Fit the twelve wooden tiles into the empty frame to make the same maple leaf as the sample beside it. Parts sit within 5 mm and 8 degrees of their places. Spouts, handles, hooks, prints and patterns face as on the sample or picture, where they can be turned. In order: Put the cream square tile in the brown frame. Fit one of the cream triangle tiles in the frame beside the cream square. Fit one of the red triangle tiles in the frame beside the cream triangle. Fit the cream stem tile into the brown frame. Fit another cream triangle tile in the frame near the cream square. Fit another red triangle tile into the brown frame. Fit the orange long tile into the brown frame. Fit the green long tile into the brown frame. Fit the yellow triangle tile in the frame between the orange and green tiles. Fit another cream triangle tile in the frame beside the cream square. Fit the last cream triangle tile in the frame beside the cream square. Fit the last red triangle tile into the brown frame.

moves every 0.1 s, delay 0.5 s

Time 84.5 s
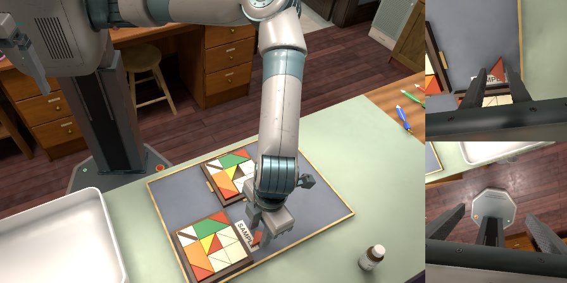C549 R388617387500600500400500496128e310564357 L528687334500600500546500411039e528575407

L498486507500509499493
L497474513500519500500
L494467524500533500504
L493468533500546500500e519498538
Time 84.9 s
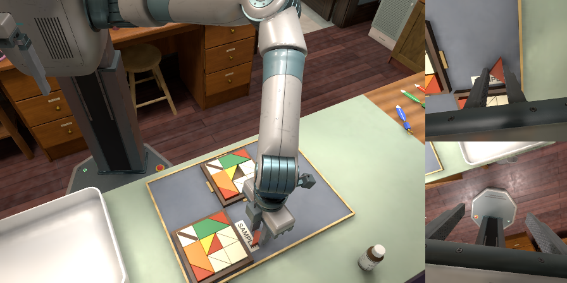C549 R388617387500600500400500496128e310564357 L528687334500600500546500411029e528575407

L491479539500555500500
L491489540501559500500
L491496540501560500500
L491498540501560500500
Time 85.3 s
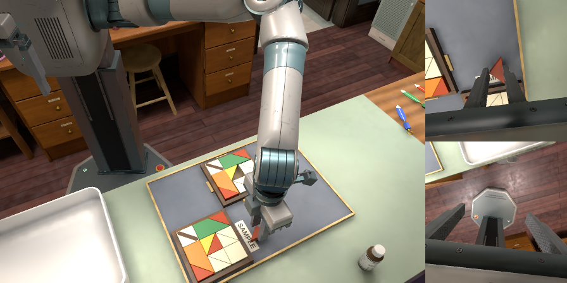C549 R388617386500600500400500496128e310564357 L528683336500600500534500406028e529573410

L491499540501560500500
L491499541501560500500
L491499541500560500500
L491500541500559500500
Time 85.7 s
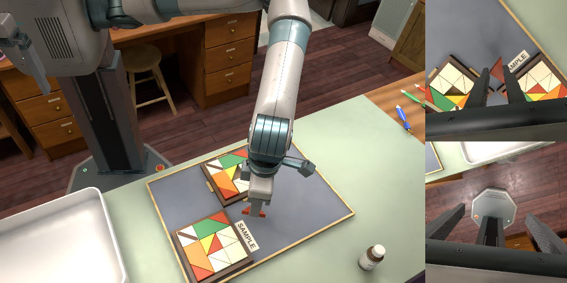C549 R388617387500600500400500496128e310564357 L525676348500600499473499404028e536573425

L490504540500559500500
L491508538501557499500
L492511532501548499500
L494511524501536499500
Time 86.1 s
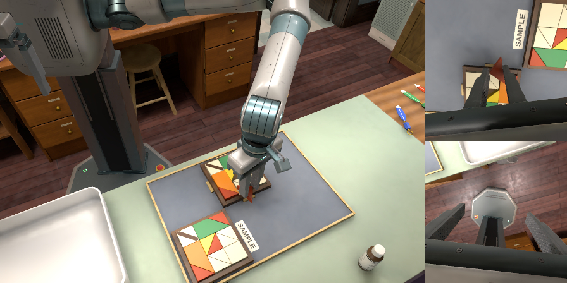C549 R388617387500600500400500496128e310564357 L523676361500600500417500444028e542579438

L496508515500521500500
hold
hold
hold
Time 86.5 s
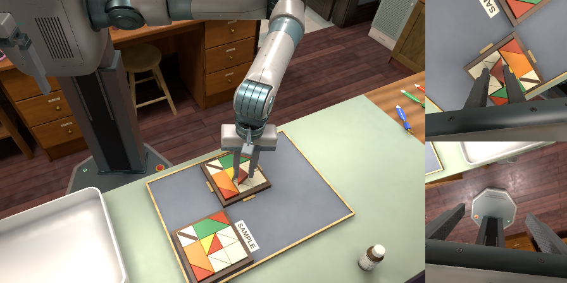C549 R388617387500600500400500496128e310564357 L520678374500600499400500508028e546594453

hold
hold
hold
L499498501
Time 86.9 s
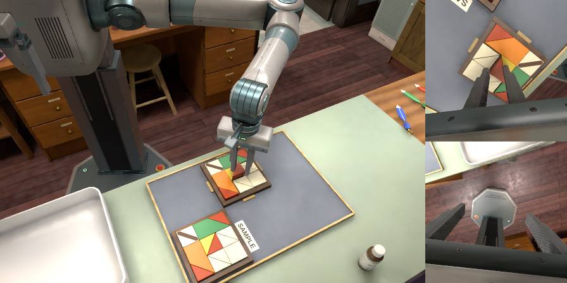C549 R388617387500600500400500496128e310564357 L519681379500600500405500533028e546606459

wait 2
L499500501
L499503501
L499506501
L499509501
L499508501
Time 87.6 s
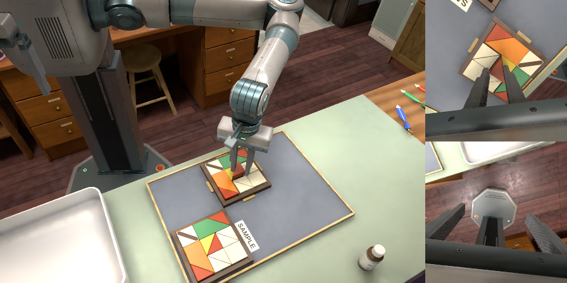C549 R388617387500600500400500496128e310564357 L519681379500600500405500533028e546606459

L499506502
hold
hold
L499499501
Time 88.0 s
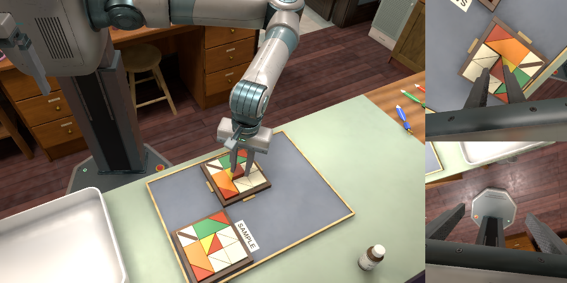C549 R388617387500600500400500496128e310564357 L519682379500600500405500533028e546605459

hold
hold
hold
L500499502500500500510
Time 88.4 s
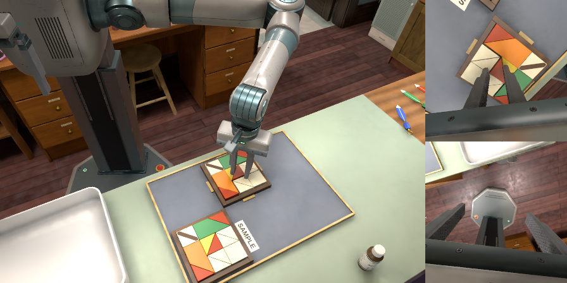C549 R388617387500600500400500496128e310564357 L519684379500600500405500533028e547605458

L500499502500500500505
hold
hold
L499491501
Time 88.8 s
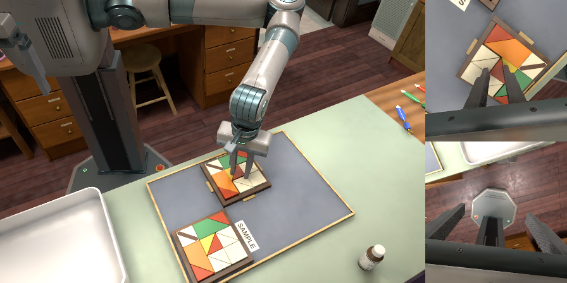C549 R388617387500600500400500496128e310564357 L519685378500600500405500533028e547604458

L499479501
L497463498
L495449493
L494441488500500500540e499459484
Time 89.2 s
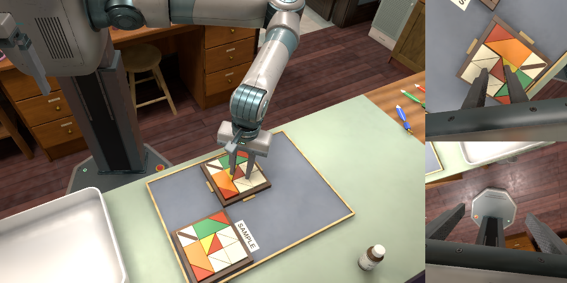C549 R388617387500600500400500496128e310564357 L519685379500600500405500533033e547604458

L493437484501500500540e497449479
L493444485501500500540
L494454487500500500540
L496468492500500500536
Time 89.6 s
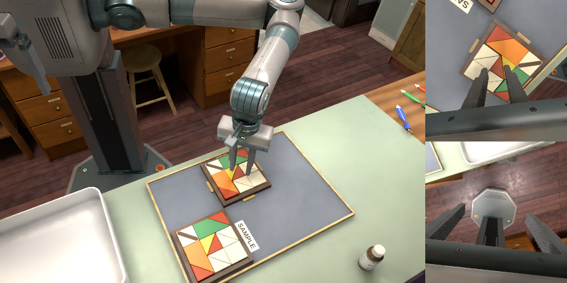C549 R388617387500600500400500496128e310564357 L519677378500600500405500533033e546605459

L498482496
hold
hold
hold
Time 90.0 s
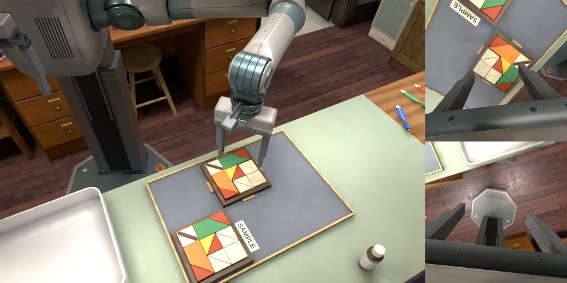C549 R388617387500600500400500496128e310564357 L517660373500600500405500533092e546592453

hold
hold
hold
hold
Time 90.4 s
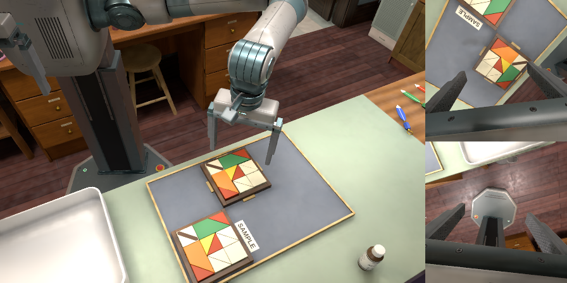C549 R388617387500600500400500496128e310564357 L516652371500600500405500533128e545585451

hold
hold
hold
hold
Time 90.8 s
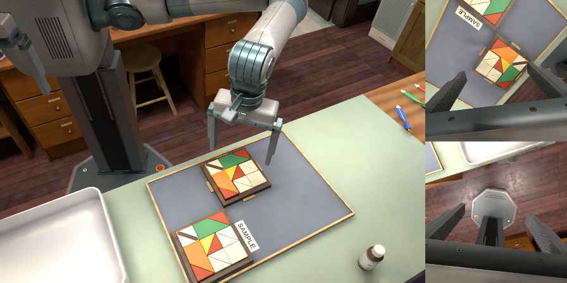C549 R388617387500600500400500496128e310564357 L516652371500600500405500533128e545585451

hold
hold
hold
hold
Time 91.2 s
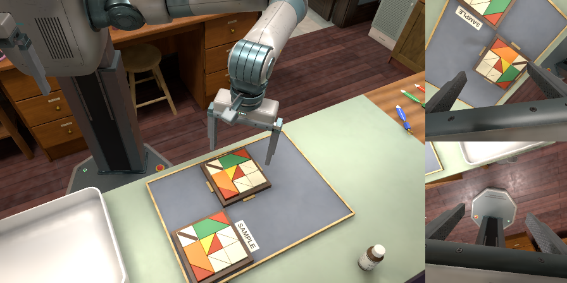C549 R388617387500600500400500496128e310564357 L516652371500600500405500533128e545585451

done
